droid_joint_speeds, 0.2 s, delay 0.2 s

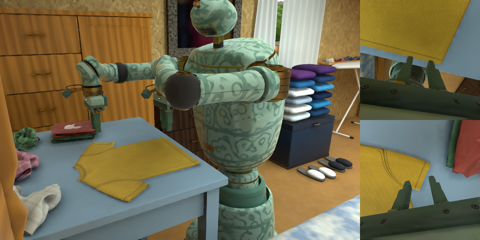R joints 101 31 -78 92 130 -125 104, 565 -147 893, 0 -1 -100, 1 -100 1, 37. L joints 107 7 -85 120 133 -117 153, 341 -23 893, 0 2 -100, 1 -100 -2, 30. Torso joints 192. Base. Camera 754 806 1204, -47 -83 -30, -87 50 -1

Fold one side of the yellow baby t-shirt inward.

[-0.17, -0.02, 0.01, -0.03, -0.22, 0.12, -0.11, 0.66, -0.24, -0.22, -0.10, -0.23, -0.27, -0.01, -0.01, 0.73, -0.001, 0.000, 0.000, 0.00]
